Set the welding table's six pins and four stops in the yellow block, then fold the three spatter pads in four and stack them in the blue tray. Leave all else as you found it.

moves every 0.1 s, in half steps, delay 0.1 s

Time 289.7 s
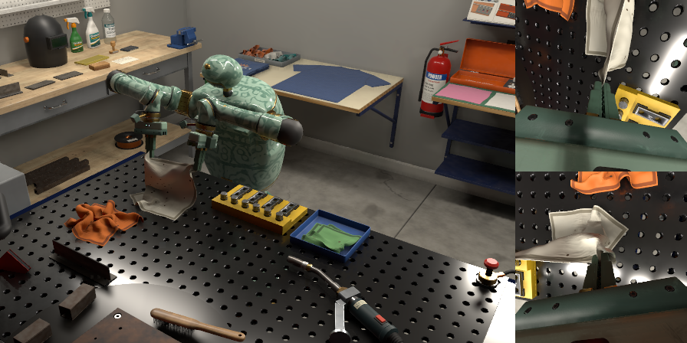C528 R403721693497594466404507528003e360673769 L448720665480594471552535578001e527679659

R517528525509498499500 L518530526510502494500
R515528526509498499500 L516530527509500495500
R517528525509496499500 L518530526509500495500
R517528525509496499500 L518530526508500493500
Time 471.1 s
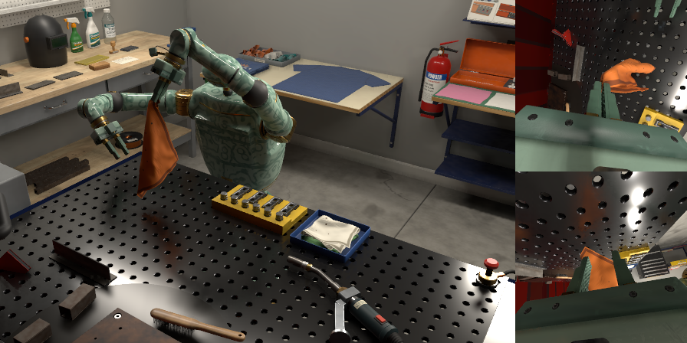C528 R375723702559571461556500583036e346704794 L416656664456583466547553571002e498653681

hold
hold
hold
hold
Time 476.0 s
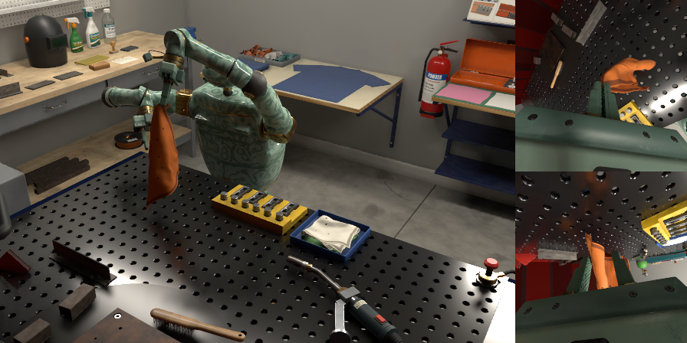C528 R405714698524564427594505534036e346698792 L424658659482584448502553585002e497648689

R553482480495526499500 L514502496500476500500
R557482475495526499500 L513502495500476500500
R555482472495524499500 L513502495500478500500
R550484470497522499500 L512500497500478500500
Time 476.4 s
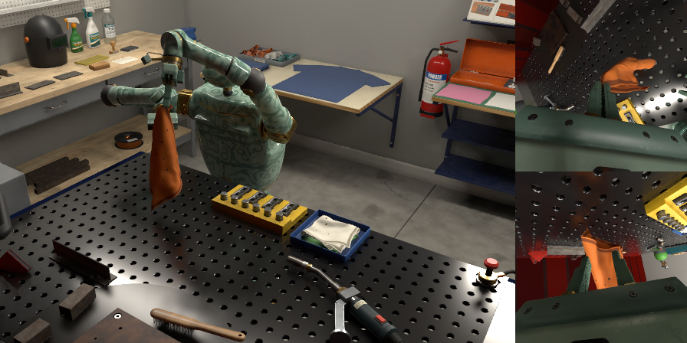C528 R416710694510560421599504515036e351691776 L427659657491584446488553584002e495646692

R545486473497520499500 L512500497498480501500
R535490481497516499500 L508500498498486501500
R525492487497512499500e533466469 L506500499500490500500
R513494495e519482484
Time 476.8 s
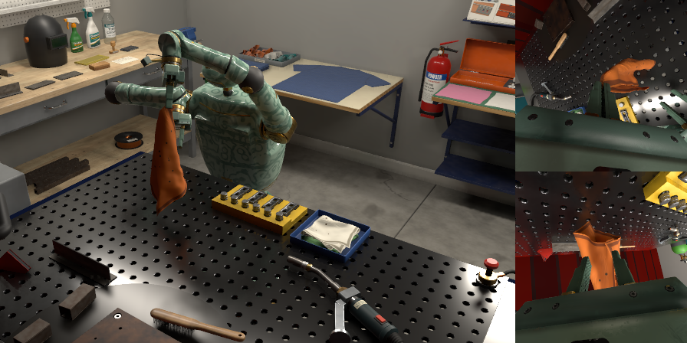C528 R426708688498558419600504501036e360682761 L429659656498583445476553581002e494645694

R504496500e504498495
hold
hold
L501500502500498500500
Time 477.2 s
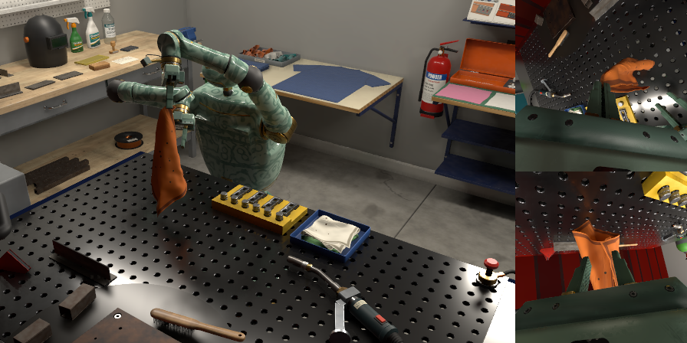C528 R427707687496558419600503498036e362680759 L429659656499583445474553581002e494645695

hold
L501498502
hold
hold
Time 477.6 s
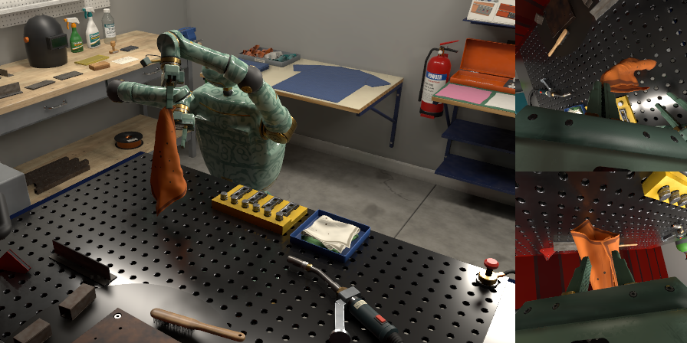C528 R427707687496558418600503498036e362680759 L429659656500584445474553581002e493645695

hold
hold
hold
hold
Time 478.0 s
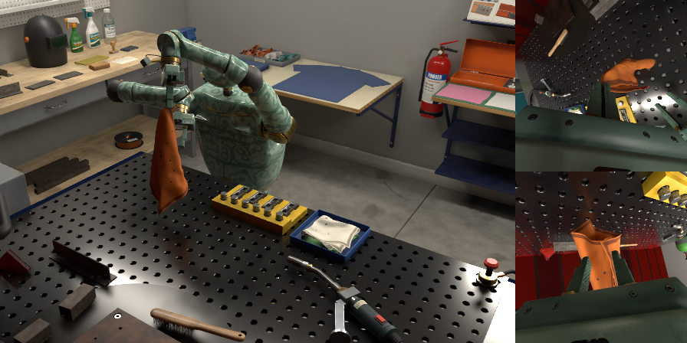C528 R427707687496558418600503498036e362680759 L429659656500583445474553581002e493645695

hold
hold
hold
hold
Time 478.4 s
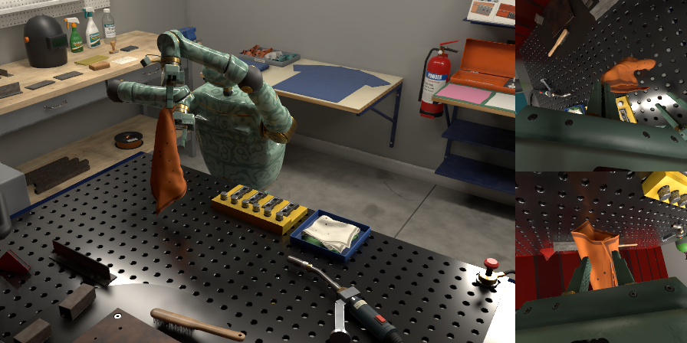C528 R427707687496558418600503498036e362680759 L429659656500584445474553581002e493645695

hold
hold
hold
hold
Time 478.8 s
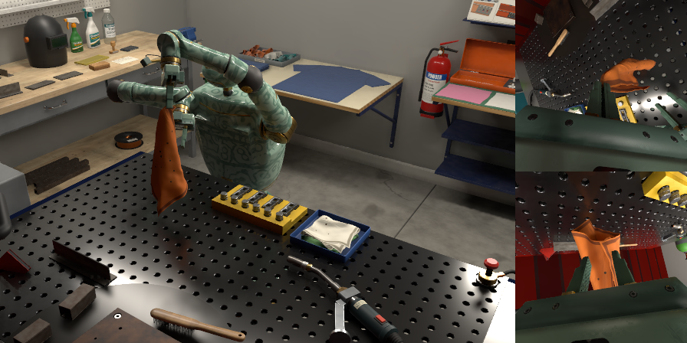C528 R427707687496558418600504498036e362680759 L429659656500584445474553581002e493645695

hold
R499500498498496501497
R498500497497490499500
R499502494497484499500
R498502492496480500500
R497502490493476500500
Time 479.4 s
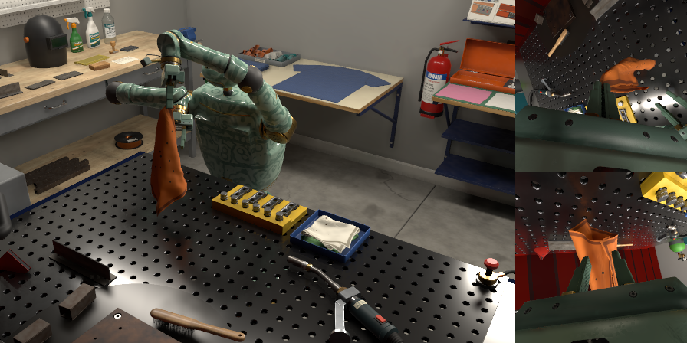C528 R427707686502557418600503505036e360683761 L429659656500584445474553581002e493645695

R497504490493472500500
R497504490493470500500
R497504488493470500500
R498504489493472500500
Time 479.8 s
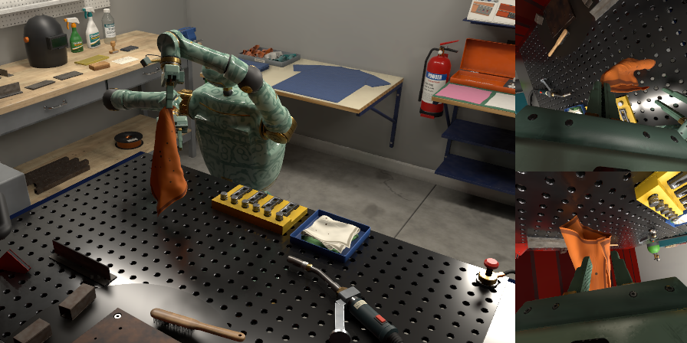C528 R426708684518553417597504524033e354692766 L429659656500584445474553581002e493645695

R497504490495472499500
R497502490495472499500
R499502491493470500500
R499504491493470500500
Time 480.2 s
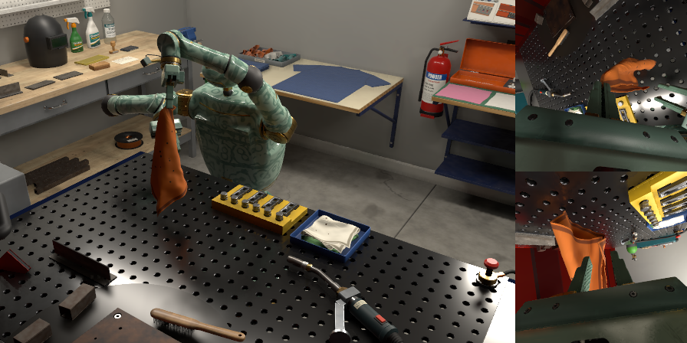C528 R425709681536549421590505544033e351700770 L429659656500584445474553581002e493645695

R502506492493472500500
R505508485495480499500
R508510481497486499500
R514514477e510504478
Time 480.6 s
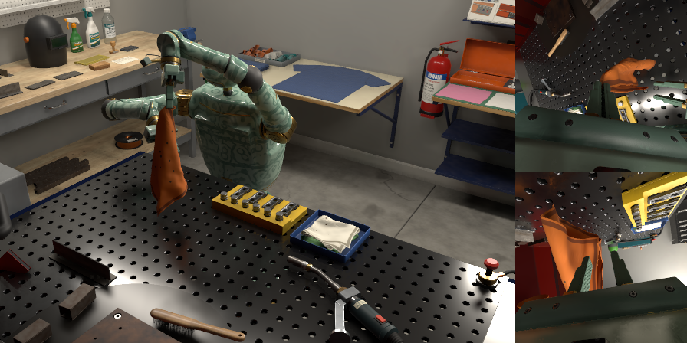C528 R426711679551545427580507560033e351705771 L429659656500583445474553581002e493645695

R521516476e511502475
R523514479
R519514482
R515510486
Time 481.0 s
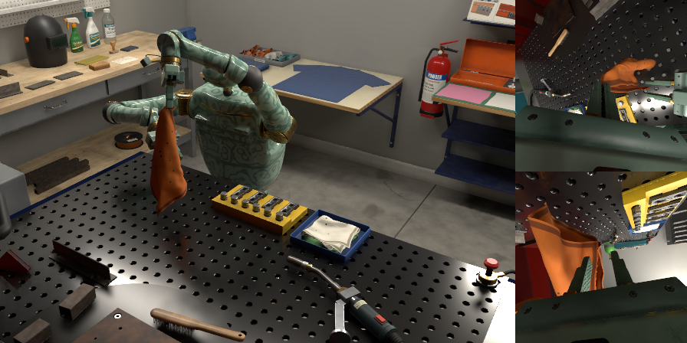C528 R429714674553545428578508562033e353706766 L429659656500583445474553581002e493645695

R510506489
R507502496
hold
hold
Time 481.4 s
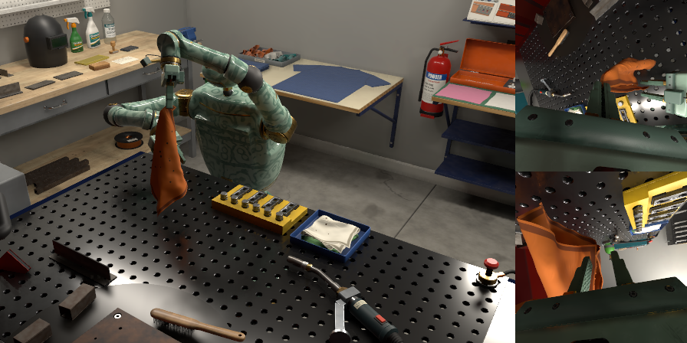C528 R431716671553545428578508562033e354707763 L429659656500584445474553581002e493645695

hold
R501500502498500501483
hold
R500498500500500500500
R500498500
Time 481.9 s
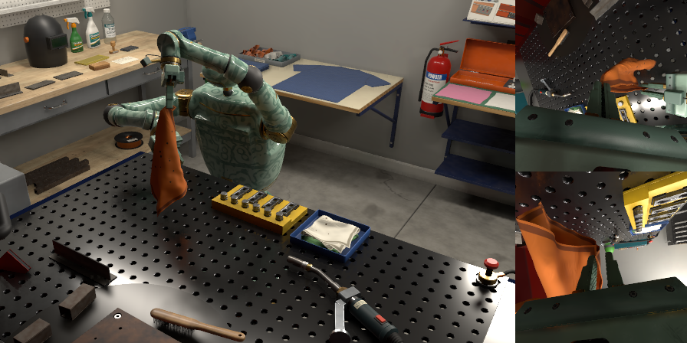C528 R432716671553545428578508562016e354707763 L429659656500584445474553581002e493645695

R501498502500500500484
hold
hold
hold
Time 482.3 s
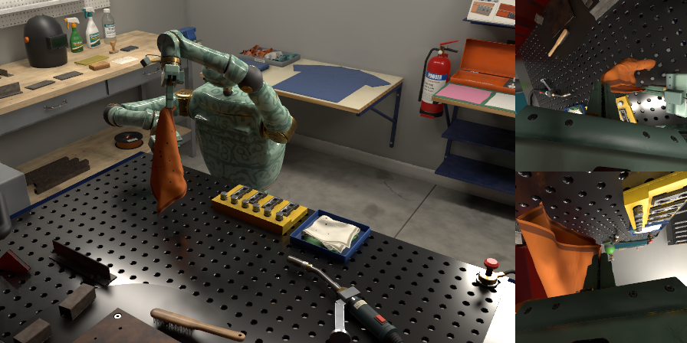C528 R431716671553545428578508562002e354707763 L429659656500584445474553581002e493645695

hold
hold
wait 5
R497496502501500502500 L500500500500496504500
R490494503502500503500 L502500499502492508500
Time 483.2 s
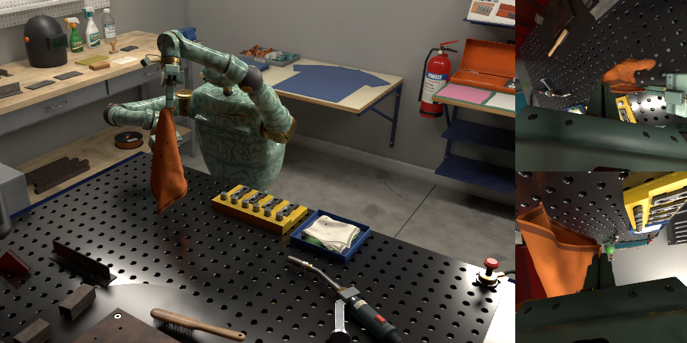C528 R431716671553545428578508562002e354707763 L429659656500584445473553581002e493645695

R484492505502500508500 L503498501504490514500e508504486
R481490507503500510500 L503498501506486518500
R477488509504500511500 L502500496508482521500
R474484511505500513500 L502502496507480524500e516502484
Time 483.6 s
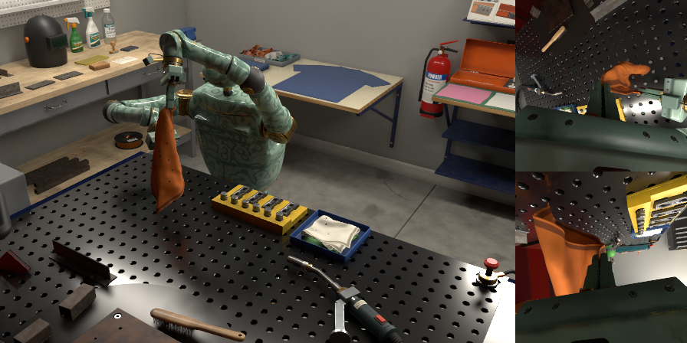C528 R428714672550550429577511562002e354704765 L429660656496585448461547579002e495646693

R471484510505500513500 L503500498507480524500e517508478
R473486509505500513500 L503500498507480524500e516510476
R473486509504500514500 L502500496507478524500
R473484509504502514500 L502500499507478524500e517506481
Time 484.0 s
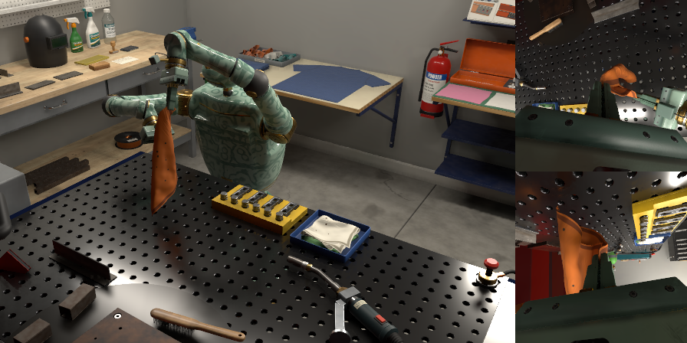C528 R422711675545557431576516563002e353698767 L429660655488586451442534574002e498647689

R471486510504502511500 L502500499507480524500
R473486509505500513500 L501500497507480524500e514512477
R473486509505500513500 L502500496507480524500
R473484509505500513500 L502500496509480523500
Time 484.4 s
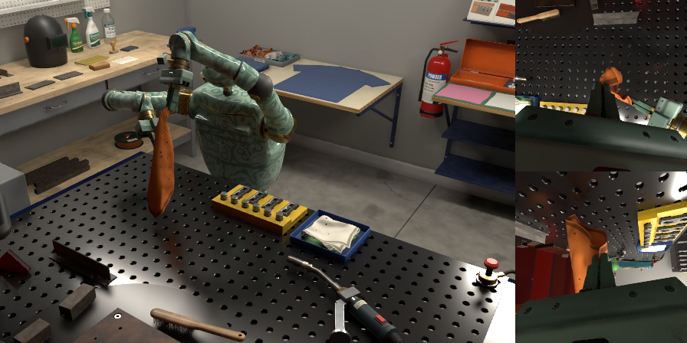C528 R416708676539563433575521563002e353693770 L429660654481586453426519565002e502649685

R473484509504500514500 L502500499511480522500
R473484509504502514500 L499502498512480521500e514512485
R473482509505502513500 L501504497515480521500
R472482507505500513500 L501504497517482520500
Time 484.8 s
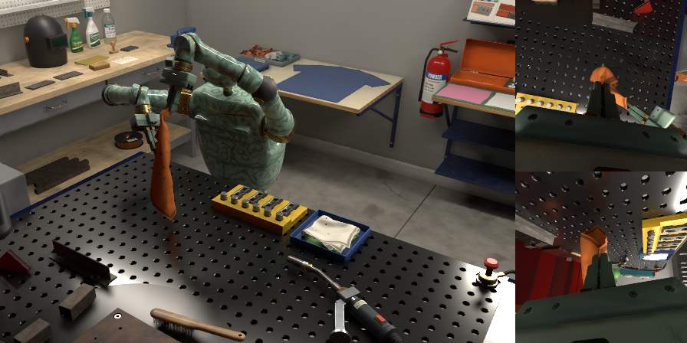C528 R410705678532569435573526563002e353689772 L429661653474586456416502554002e506650682

R473482509505500513500 L502502499517482520500e510508485
R475482508504502514500 L500504500517482518500
R475484505504502514500 L499506498517480518500
R475484505506500515500 L498504497518480519500
